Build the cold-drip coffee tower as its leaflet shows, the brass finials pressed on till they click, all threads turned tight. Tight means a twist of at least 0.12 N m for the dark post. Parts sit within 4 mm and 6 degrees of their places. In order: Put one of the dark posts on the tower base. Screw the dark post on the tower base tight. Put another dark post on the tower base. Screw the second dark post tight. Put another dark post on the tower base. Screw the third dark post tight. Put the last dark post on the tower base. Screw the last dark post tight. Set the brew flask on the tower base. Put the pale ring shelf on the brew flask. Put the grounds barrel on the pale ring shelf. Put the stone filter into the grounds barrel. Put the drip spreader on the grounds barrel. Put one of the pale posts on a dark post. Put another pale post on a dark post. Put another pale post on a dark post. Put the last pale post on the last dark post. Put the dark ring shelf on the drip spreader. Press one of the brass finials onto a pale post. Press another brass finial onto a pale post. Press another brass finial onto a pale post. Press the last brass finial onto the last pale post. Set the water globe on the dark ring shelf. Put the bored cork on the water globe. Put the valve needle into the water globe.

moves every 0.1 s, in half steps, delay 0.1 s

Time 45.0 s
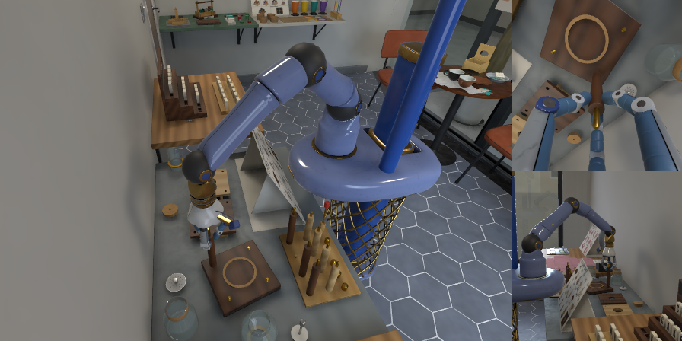C540 R471665375501600500403501475017t500483645i514508645m487508645e528561413

R502500500500620500500i487494493m512491493
R502500500500620502500e528512470
R502500500500620502500
R502500498500620500500
R500500500500620500500
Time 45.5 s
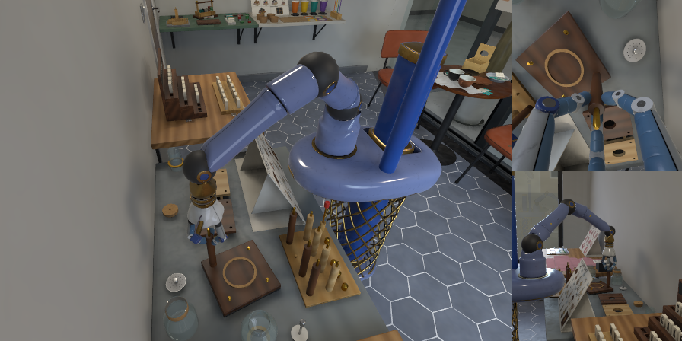C540 R471665375501600500435501576017t500483645i514508645m487508645e534564406

R500500498500620502500
R502500500500620502500
R500500500500618500500
R500500498500620500500
R500500498502620500500e522526474
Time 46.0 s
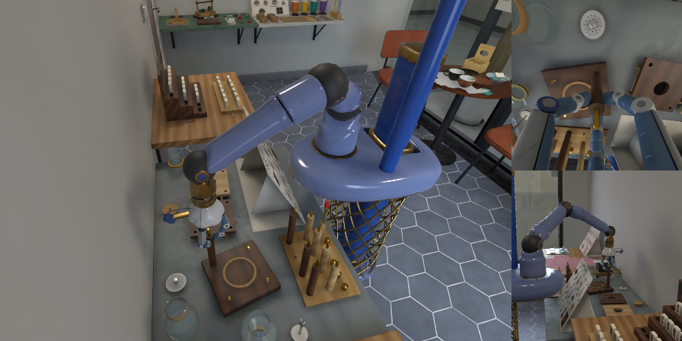C540 R471666375501600500539500592017t500483645i514508645m487508645e539568401

R500500500500620502500
R500500500500612502500
R500500500500570500500
hold
hold
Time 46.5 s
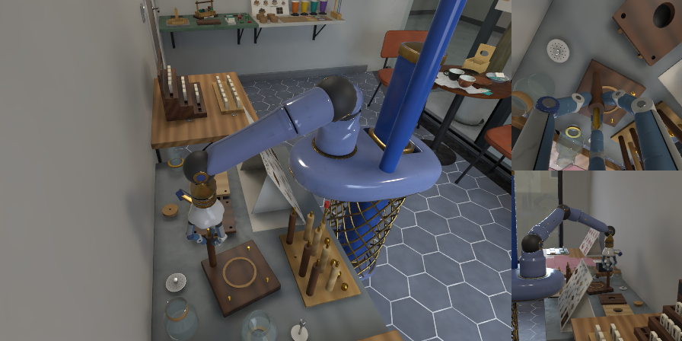C540 R471666375501600500592499540017t500483645i514508645m487508645e542572397

hold
R500500500502502500500
R500500500502504500500
R500500500500506500500
R500500500500508500500m512490493
hold
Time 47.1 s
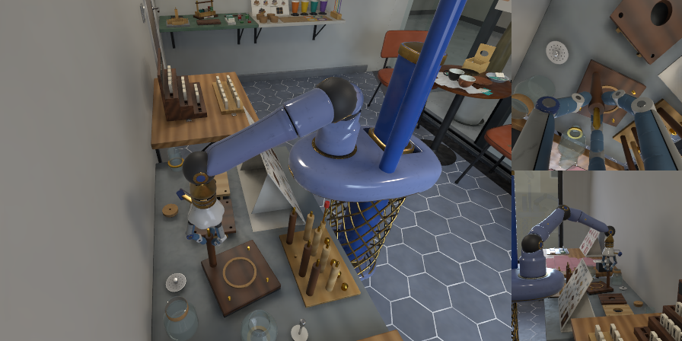C540 R471666375501600500593499537017t500483645i514508645m487508645e542573397

hold
R500498500500502498500
R500498500500506498500
R498498500500508500500e505512492
R500498500500508500500e511520485
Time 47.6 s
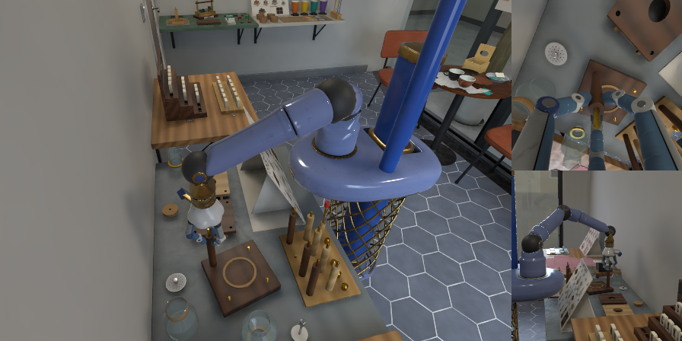C540 R471666375502600500594498533017t500483645i514508645m487508645e543574396

R500498502500512500500e517528481
R500498500500512500500e518538477
R500498498500508500500
hold
hold
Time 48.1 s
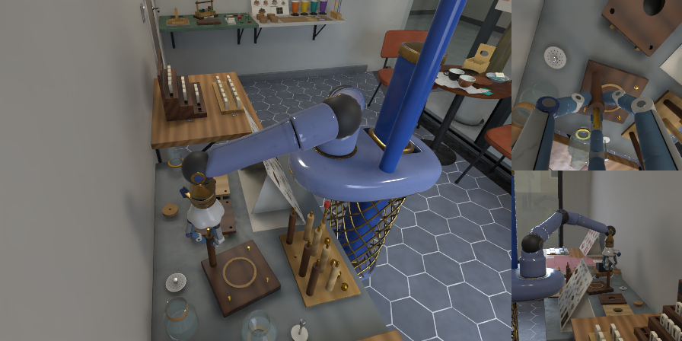C540 R471666375502600500597498525017t500483645i514508645m487508645e546580392

R500498500500502502500e506506496
R498496500500504502500e509514491
R498498502500506500500e511528487
R498498502500510500500e513548481
R496500506502514500500e516588473
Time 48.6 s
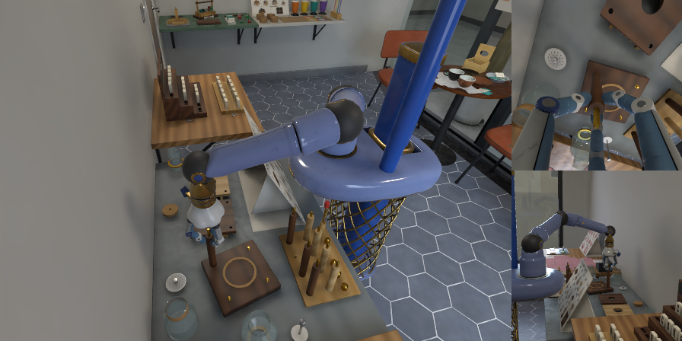C540 R471666375502600500598498522017t500483645i514508645m487508645e548586389

R500498502500512500500e520612472
R502498498e509586483
R502498498
hold
hold
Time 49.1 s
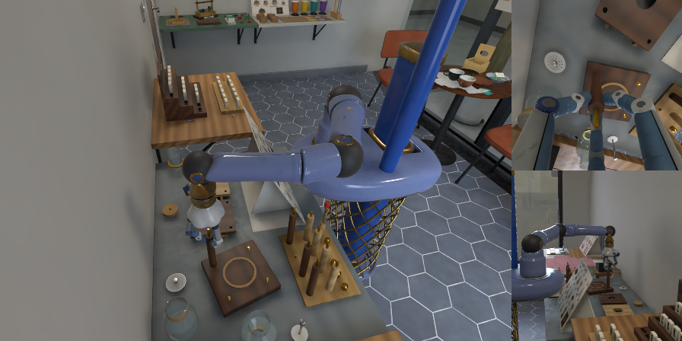C540 R470665375501600500599499515017t500483645i514508645m486507645e551603385

R498498502500502500500e500526500
R500500500e500552498
Re498538498
R500500500
Ri488493493m513491492
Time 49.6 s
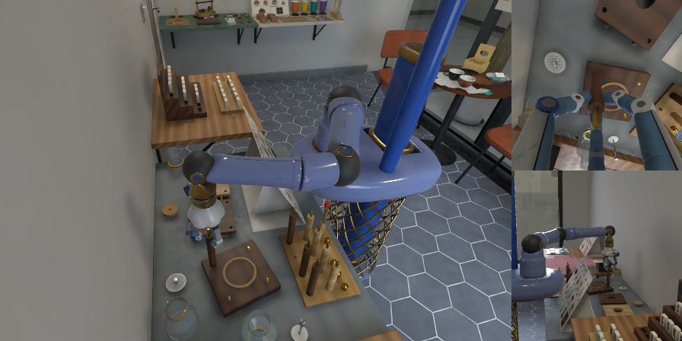C540 R470665375501600500599499514017t500482645i514508645m486507645e550609385

hold
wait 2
R502498500
Re502506498
hold
hold
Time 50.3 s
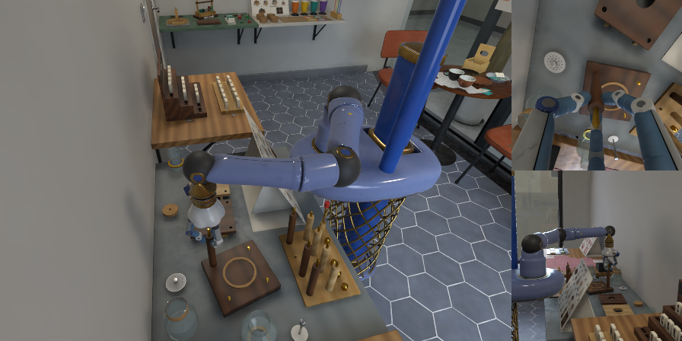C540 R471665375501600500599499514017t500482645i514508645m487507645e551610385

hold
hold
hold
R500498502i489493494m513492492
R500498502500502500500
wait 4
R500498502
hold
hold
R500496502
Re506462500
Re504462500
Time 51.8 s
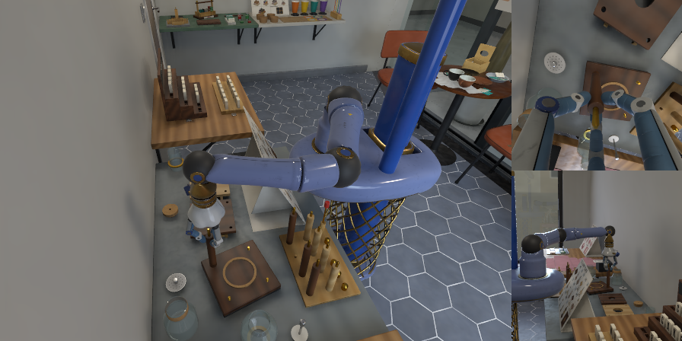C540 R470665375501600500599499513017t500482645i514508645m487507645e551610385

hold
R502498502498500500500
hold
hold
hold
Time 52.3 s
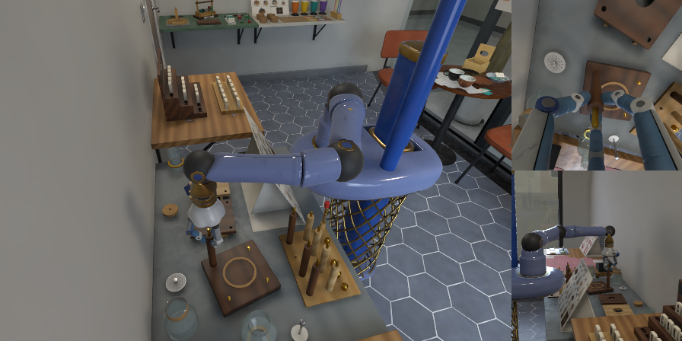C540 R471665375501600499599499513017t500482646i514507645m486506645e551605385

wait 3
Re502520498
R502498504500502500500
hold
Rt499511495i491493494m514493491
hold
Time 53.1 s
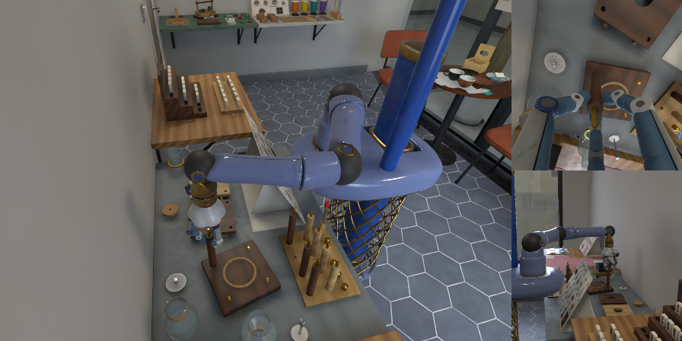C540 R471665375501600499599499513017t500481646i514507645m486506645e551608385

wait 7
Re500476500
hold
hold
hold
Re502512500
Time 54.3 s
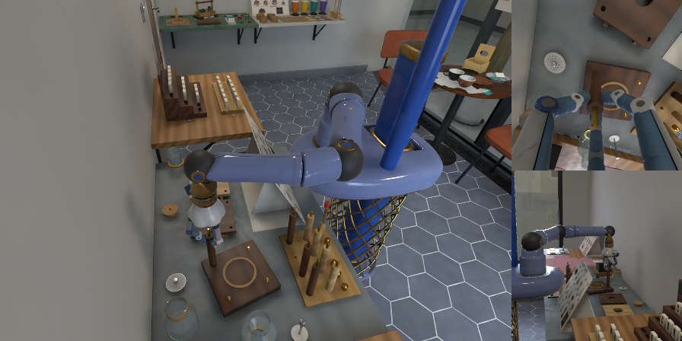C540 R471666375501600499599499513017t500481646i514507645m486506645e551605385

hold
Rt499511495i491494495m513493492e498514498
hold
hold
hold
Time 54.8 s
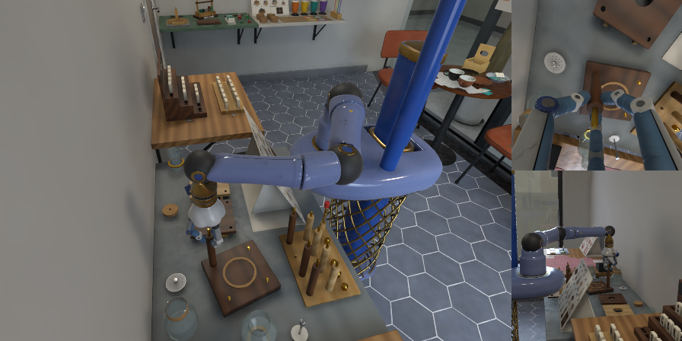C540 R471665375501600499599499513017t500481646i514507645m486506645e551608385

R502496502e500478500
hold
hold
hold
Re502506500
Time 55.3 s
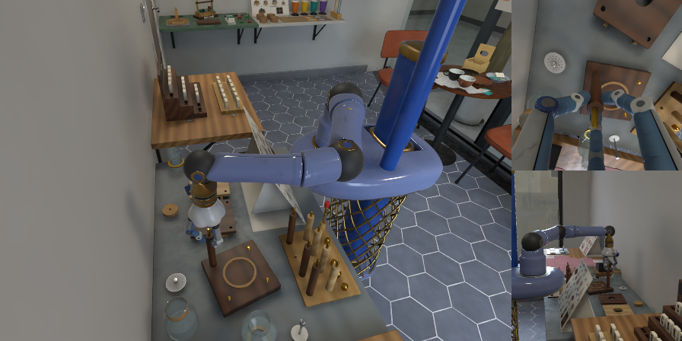C540 R471665375501600499599499513017t500481646i514507645m486506645e551605385

Re500518498
hold
hold
hold
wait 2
Re500478500
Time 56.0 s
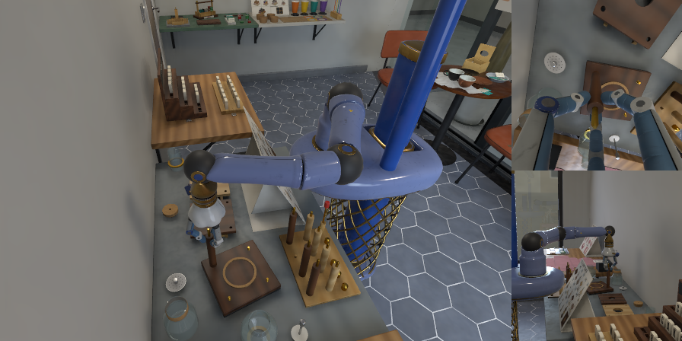C540 R471665375501600499599499513017t500481646i514507645m486506645e551607385

hold
hold
hold
Re502510500
Rt499512494i491494495e500520498
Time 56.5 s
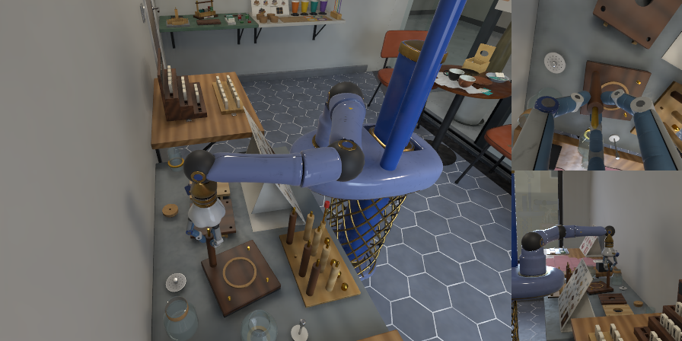C540 R471665375501600499599499513017t500481646i514507645m486506645e551606385

hold
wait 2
R500498502
hold
hold
R502498502
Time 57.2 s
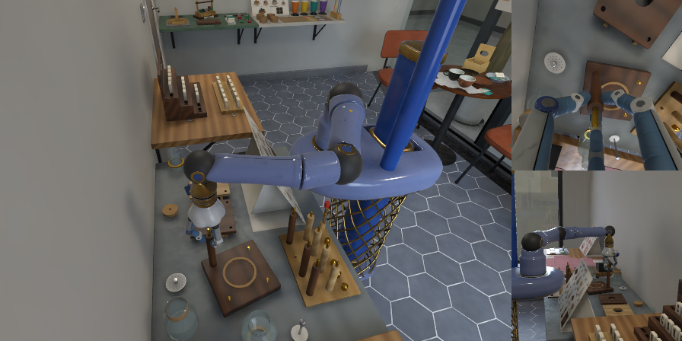C540 R471665375501600499599499513017t500482645i514507645m487507645e551607385

R500498500
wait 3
Rt499511495i492494496m512493493
R500498502500496500500t500505498i496497498m506496497
R500496502500490500500t500499500i499500500m500500501
R500496502500488500500i501500500m499500500
R500498502500480500500t500499500i502501500m499501500
R500498500500446500500t500499500e498502498
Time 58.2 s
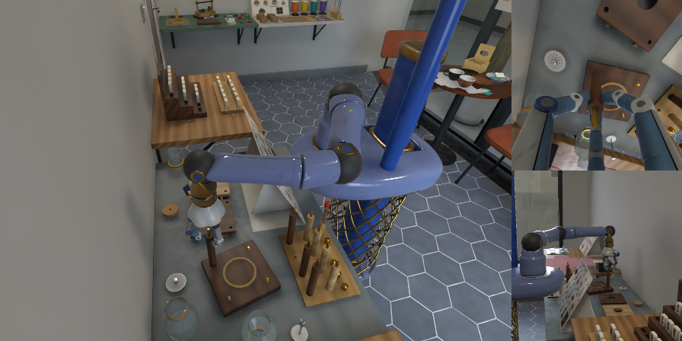C540 R471665375501600499598499520020t500480646i515508645m485507646e551607385

R498498500500408500500m500501499
R498500500500390500500e498502500
R500500500500386500500t500501499e498504498
R500498500500386500500e500502500
R500498500500386500500e500500500
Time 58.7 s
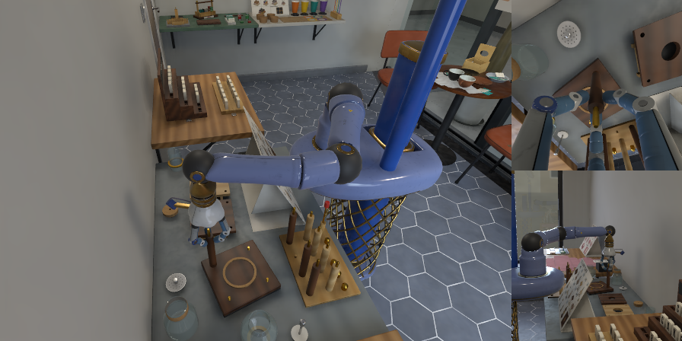C540 R470665375501600500548500588022t500480645i516509645m484508645e551607385

R500500500500386498500e500502500
R500500500500386498500e500502502
R500498500498386498500e500500500
R502498500498386498500e500500500
R500500502498386500500e500502498
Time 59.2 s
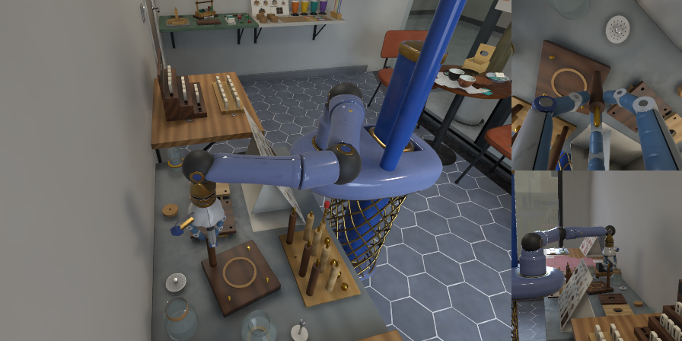C540 R470665375501600499447501585022t500480645i517509645m484508645e550608385

R500500500500386500500i499499499e500502500
R502498500500386500500i499498499e502506500
R502500500500386498500
R500500500500388498500e498500500
R500498500498388500500
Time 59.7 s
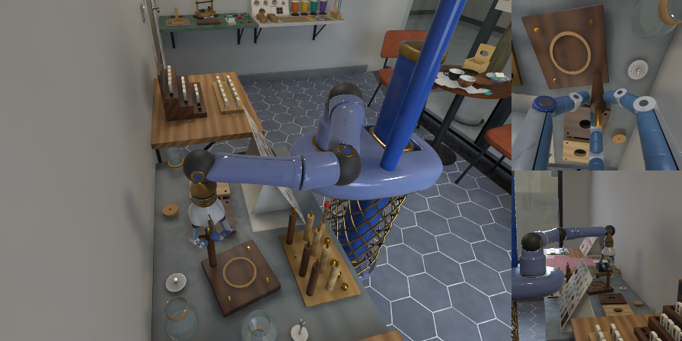C540 R471665375501600500400501496022t500480645i517509645m484508645e550608385

R500498500498386500500
R500498500500386500500
R500500500500386500500m502500499
R502500500500386498500i499500500
R502498500500386500500m503499499
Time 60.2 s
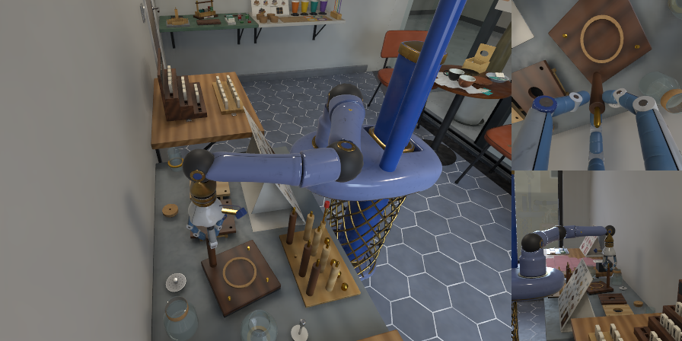C540 R470665375501600499453500412022t500480645i516508645m483508645e551604385

R500498500500386500500i500501500
R502498500500386500500
R502500500500388500500t500498502i503502502m499503502
R502500500500388500500t500499501i499500500m502501500
R500498500500386500500t500504499i493497498m507497498
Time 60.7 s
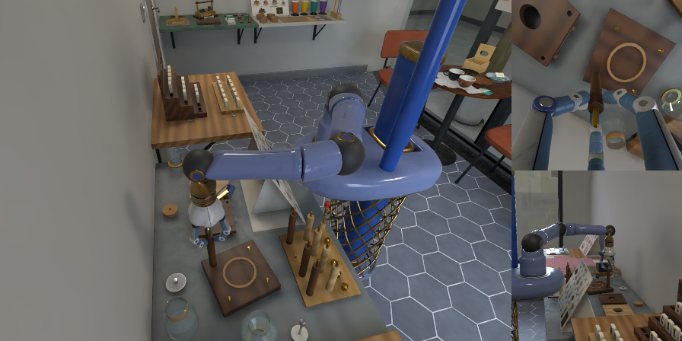C540 R471665375502600499553499415024t500479646i517509646m483509646e551599385

R500498500500386500500t500500501i501501501m499501501
R500498502500394500500t500499501
R500498502500432500500i505503502m496503501e503586492
Rt500499500
R502504494500494500500i501501500m499500500
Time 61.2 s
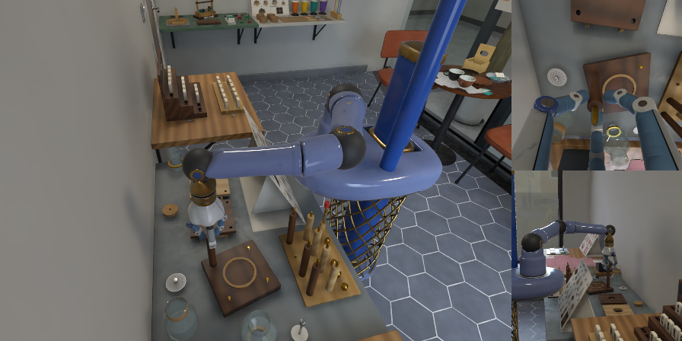C540 R470664376501600500598499481026t500479647i518511647m482511647e551607385

hold
R500500502
hold
hold
R498502500500502500500t500503500i498498500m503499500
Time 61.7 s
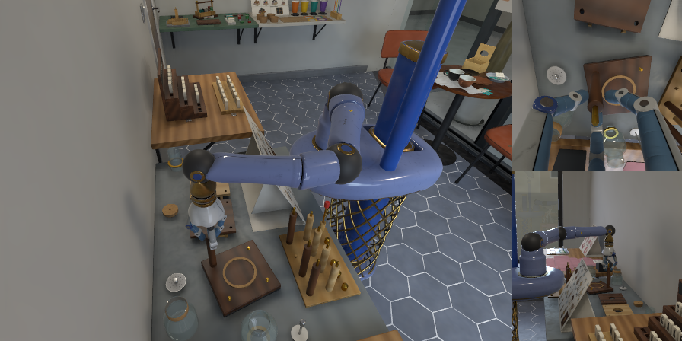C540 R471665375501600500598499482027t500478647i518511647m481511647e551607385

R498504500500504500500t500505500i496497500m505497500
R498504500500506500500t500505500
R498502502500516500500t500505500i496497500m505497500
R500500502500552500500t500499500i495497500m501499500
R500500500500590500500t500505498i494497497m506496497
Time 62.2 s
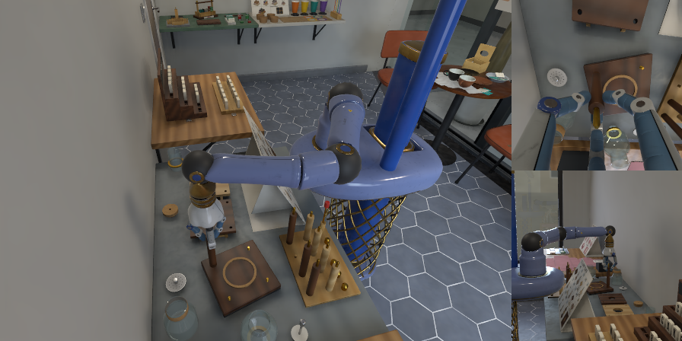C540 R470665375501600500596498471019t500482647i515508647m485509648e550607385

R500502500500608500500t500510495i488494493m513491492
R500502500500612500500t500515493i484493490m518488489
R500500500502612500500
R500498500502612500500t500512494m516488490
R500498500500612502500
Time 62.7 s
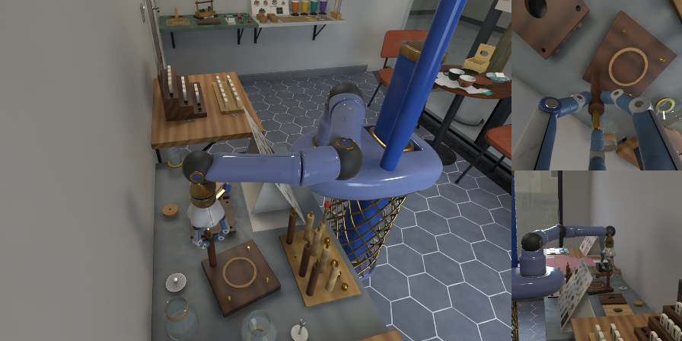C540 R470666375502600499528499404016t500484646i514507646m486509647e550603385

R500500502500614502500i484494491
R500500502500612500500
R500498500500612498500
R500498500500612500500
R500500502502614500500
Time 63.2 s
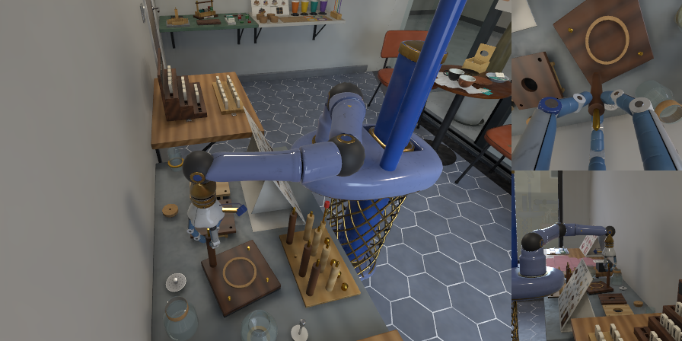C540 R470666375501600499432500427016t500484646i514507646m486509647e551600385

R500498502500612500500
R500498502500612500500i484495492m515487490
R500498502500612500500
R500498502500614500500
R500498502500614500500
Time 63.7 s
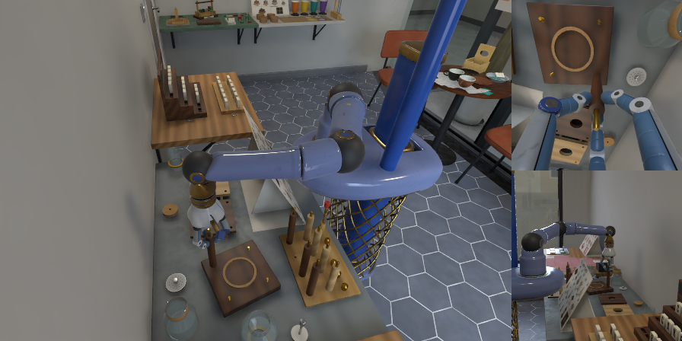C540 R470666375501600499402501522016t500484646i514507646m486509647e550598386

R502498502500612500500
R502498502500612500500e502578494
R502498502502612500500
R502500500502612500500e502532498
R502500502498612500500
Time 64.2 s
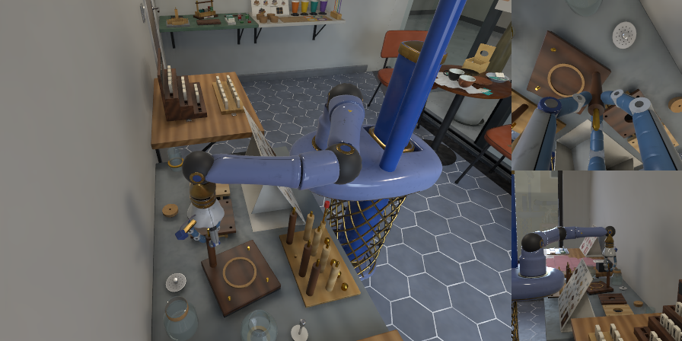C540 R470666375501600500469500595016t500484646i514507646m486509647e550608385

R502498500500612500500e502500498
R502498500500614500500i483496491m515487489
R502498500500612500500e502500498
R502498500500612500500e500502500
R502498500500612500500
